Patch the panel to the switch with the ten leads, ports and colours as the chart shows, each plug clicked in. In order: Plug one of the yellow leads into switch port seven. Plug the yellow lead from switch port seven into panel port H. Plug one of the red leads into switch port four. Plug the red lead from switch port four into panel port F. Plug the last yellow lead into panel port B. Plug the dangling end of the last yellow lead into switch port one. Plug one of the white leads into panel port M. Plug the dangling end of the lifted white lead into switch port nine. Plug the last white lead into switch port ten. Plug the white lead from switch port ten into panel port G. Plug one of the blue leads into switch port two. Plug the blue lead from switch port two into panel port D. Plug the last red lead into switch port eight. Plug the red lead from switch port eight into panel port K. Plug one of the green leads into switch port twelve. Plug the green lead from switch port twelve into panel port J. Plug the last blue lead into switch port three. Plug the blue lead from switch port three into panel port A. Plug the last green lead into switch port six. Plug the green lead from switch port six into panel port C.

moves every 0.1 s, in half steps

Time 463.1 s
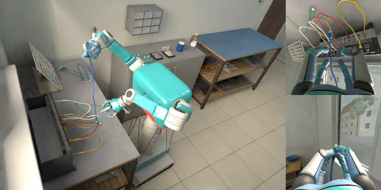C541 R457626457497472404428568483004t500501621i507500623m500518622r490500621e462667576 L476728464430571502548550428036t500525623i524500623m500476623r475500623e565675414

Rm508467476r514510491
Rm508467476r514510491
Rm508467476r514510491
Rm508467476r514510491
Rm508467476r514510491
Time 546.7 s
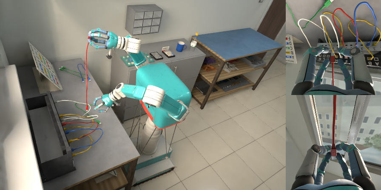C541 R456616474404483480526430433016t500486622i516500622m500516622r487500622e502658549 L461742484430571491564556446036t500524623i525500623m500475623r475500623e538666440

Rt501519488i465506470m504466475r533506472
Rt501519488i465506470m504466475r533506472 L502498501
Rt501519488i464506470m504466475r533506472
Rt501519488i464506470m504466475r533506472
Rt501519488i464506470m504466475r533506472
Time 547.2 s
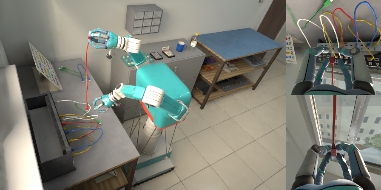C541 R456616474404482480526430433016t500486622i516500622m500516622r487500622e502658549 L461742483430571491564556446036t500524623i525500623m500475623r475500623e537666440

Rt501519488i465506470m504466475r533506472
Rt501519488i465506470m504466475r533506472
Rt501519488i464506470m504466475r533506472
Rt501519488i464506469m504467475r533506472 L490494502504498497500
Rt501519488i464506470m504466475r533506472 L473492500506496492500
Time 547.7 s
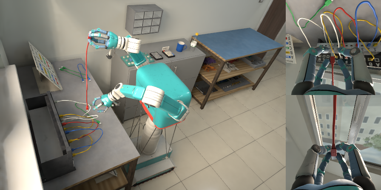C541 R456616474404482480526430433017t500486622i516500622m500516622r487500622e502658549 L459742484432572492565555448036t500524623i525500623m500475623r475500623e537666440

Rt501519488i465506470m504466475r533506472 L465494498505498489500
Rt501519488i465506470m504466475r533506472 L462494496504498493500t500497500i499500500m500501500r501500500
Rt501519488i464506470m504466475r533506472 L465494494502498496500t500494500i495500500m500505500r505500500
Rt501519488i464506469m504467475r533506472 L470496494e487510507
Rt501519488i464506470m504467475r533506472 L479496496t500494500i495500500m500505500r505500500e493504505
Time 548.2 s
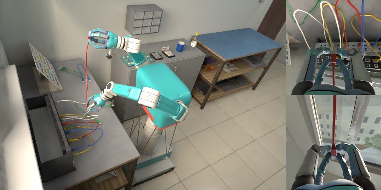C541 R456616474404483480526430433017t500486622i516500622m500516621r487500622e502658549 L450741482436576492569553450027t500519623i521500623m500479623r479500623e533670441

Rt501519488i465506470m504466475r533506472 L490494497t500494500i495500500m500505500r505500500e496502503
Rt501519488i465506470m504466475r533506472 L496494498t500494500i495500500m500505500r505500500
Rt501519488i464506470m504466475r533506472 L498494499t500494500i495500500m500505500r505500500
Rt501519488i464506469m504467475r533506472 Lt500494500i495500500m500501500r501500500
Rt501519488i464506470m504467475r533506472 Lt500494500i495500500
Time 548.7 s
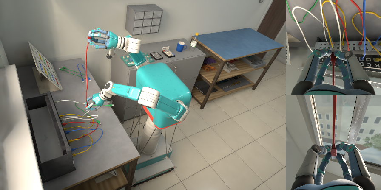C541 R456616474404483480526430433017t500486622i516500622m500516621r487500622e502658549 L448741482436576492569553450014t500510624i515500623m500482624r482500624e533670442

Rt501519488i465506470m504466475r533506472 Lt500494499i495500499m500500499r500500499
Rt501519488i465506470m504466475r533506472 Lt500494499i494500499
Rt501519488i464506470m504466475r533507472 Li495500500
Rt501519488i464506469m504467475r533507472 Lt500497500i496500500
Rt501519489i464506470m504467476r533507472 Li495500500
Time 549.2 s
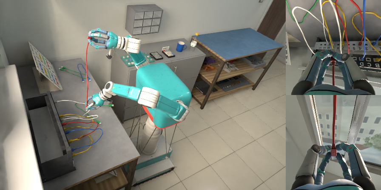C541 R456616474404483480526430433017t500486622i516500622m500516622r487500622e502658549 L449741482436576492569553450010t500504624i510500624m500482623r482500623e533670442

Rt501519488i465506470m504466475r533507472 Li494500500
Rt501519488i464506470m504466475r533507472 Lt500498499i493500498m500502499r502500499
Rt501519488i464506469m504466475r533507472 Lt500488492i482500488m500517492r516500492
Rt501519488i464506469m504466475r533507472 Lt500483489i476500482m500523487r523500487
Rt501519488i464506469m504466475r533507472 Lm500521488r521500488
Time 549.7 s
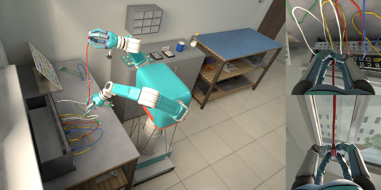C541 R456616474404482480526430433017t500486622i516500622m500516622r487500622e502658549 L449741482436576492569553450004t500502622i507500623m500484622r485500622e533670442

Rt501519488i464506469m504466475r533507472 Lt500483488i475500480m500524485r523500486
Rt501519488i464506469m504466475r533507472 Lt500482486i472500477m500527482r526500483
Rt501519488i464506469m504467475r533507472 Lt500482486
Rt501519488i464506469m504467475r533507472 Lt500482486i471500476m500528481r527500482
Rt501519488i464506470m504466475r533507472 Lt500482486i471500475m500529480
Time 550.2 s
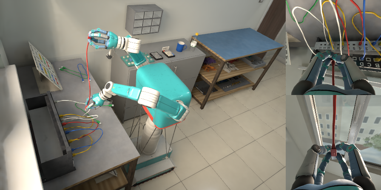C541 R456616474404482480526430433017t500486622i516500622m500516621r487500622e502658549 L449741482436576492569553450003t500500621i507500623m500484622r485500622e533670442

Rt501519488i464506470m504466475r533507472 Li470500475r528500481
R503500504t501519488i464506469m504466475r533507472 L503492499497502501500t500481485i469500474m500530479r529500480
R499510515502498496500t501519488i464506469m504467475r533507472 L504482491490508502500t500480484i469500473m500531478r529500479
R494524530503498490500t501519488i464506469m504467475r533507472 L509466482478516505500i468500472m500531477
R487538549505496485500t501519488i464506469m504466475r533507472 L513442469462526510500t500480483i468500471m500532476r530500478
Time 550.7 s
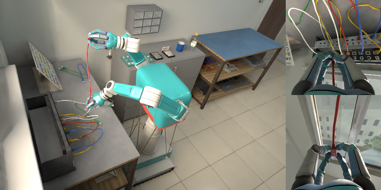C541 R455620479403488479524430432017t500486622i516500622m500516621r487500622e498657554 L450736479433573489562548438003t500500621i507500623m500484622r485500622e535668441

R484550559507496481500t501519488i464506469m504466475r533507472 L517422457449532513500t500479483i467500470m500533475r531500477e549454495
R481556564508496479500t501519488i464506469m504466475r533507472 L520414452441534511500t500479482i467500469r531500476e556452499
R481558564508494479500t501519488i464506469m504467475r533507472e452504574 L520414452437534506500t500479482m500534474r532500476e556456499
R482556563508494479500t501519488i464506469m504467475r533507472 L519416453436530504500i466500468m500534473r532500475e553462502
R482558563509496478500t501519488i464506469m504466475r533507472 L517412457432526502500t500478481i466500467m500535472r533500474
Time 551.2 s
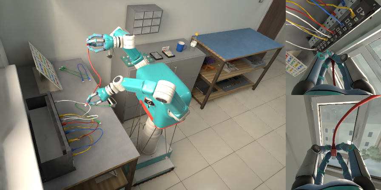C541 R449636496404507474515432428017t500486622i516500622m500516621r487500622e484657574 L454713465422557474536506407002t500500621i507500623m500484622r485500622e550656440

R482556563508496479500t501519488i464506469m504466475r533507472 L514412462431522499500i465500466r533500473e538476501
R481556564508494479500t501519488i464506469m504466475r533507472 L511412470432520497500e528488494
R480558564509494478500t501519488i464506469m504467475r533507472 L504412478431520495500e519492494
R481558560509494478500t501519489i464506470m504467476r533507472 L502410487431518495500e514490503
R483556552508494479500t501519488i464506469m504466475r533507472 L498410495431516495500e509492509
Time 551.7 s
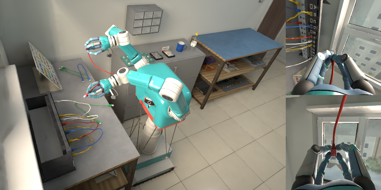C541 R444653512409528470506436423017t500486622i516500622m500516622r487500622e474663592 L455689458418538458517446418002t500500621i507500623m500484622r485500622e557652440

R483560543508494479500t501519488i464506469m504466475r533507472 L495410502430516492500m501535471e504492515
R482560531506494479500t501519488i464506469m504466475r533507472 L490410511430514492500e497494519
R482562522508494479500t501519488i464506469m504467476r533507472 L488408521430512492500m501535471e488498519
R483564512508494479500t501519488i464506469m504467476r533507472 L482410527431508490500m501535471e485496530
R482564500508494479500t501519488i464506469m504466475r533507472 L478410531431506490500m501535471r533499473e479496538
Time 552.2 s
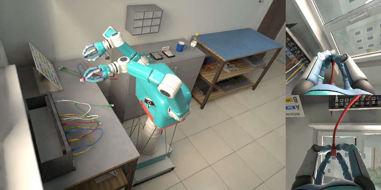C541 R439672518418547467498441419017t500486622i516500622m500516622r487500622e468671602 L451664462415514449504406467002t500500621i507500623m500484622r485500622e555651445

R482566491508494479500t501519488i464506469m504466475r533507472 L478408536430502488500m501535471r533499473e478496549
R483568480508494479500t501519488i464506469m504466475r533507472 L478408536431496486500m501535471r533499473e478496558
R484570470508494479500t501519488i464506469m504467476r533507472 L479406538431492486500m501535471r533499473e472502560
R486570462508492479500t501519488i464506469m504467476r533507472 L479408538431490486500m501535471r533499473
R484572456508492479500t501519488i464506469m504466475r533507472 L476410535432486484500m501535471r533499473
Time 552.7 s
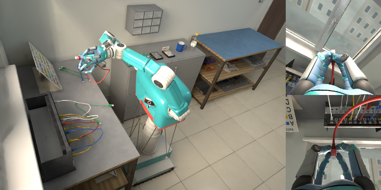C541 R434692511431565467493449415017t500486622i516500622m500516622r487500622e463678598 L445639472419491442489405529002t500500621i507500623m500484622r485500622e549651461

R484572456506492479500t501519488i464506469m504466475r533507472 L478410536435484483500m501535471r533499473
R486572457506494479500t501519488i464506469m504466475r533507472 L479414537439482483500m501535471r533499473
R487564460506494483500t501519489i464506470m504467476r533507472 L482424531446484487500m501535471r533499474
R493540474504494488500t501519489i464506470m504467476r533507472 L488446521462488490500m501535471r533499474
R497518487501496494500t501513493i473503482m502476486r525503483 L495466511479492494500m501535471r533499474
